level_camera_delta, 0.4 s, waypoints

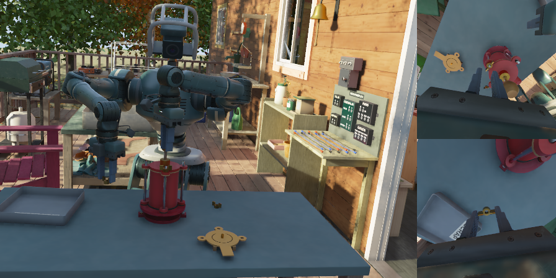R -288 448 1228, 0 100 0, 85 0 -53, 37. L -102 326 1196, 0 100 0, -53 0 85, 22. Base. Camera 587, 2 24 97, 100 -7 0

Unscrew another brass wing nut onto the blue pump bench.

R500591500500501500490 L500500500 B500500500
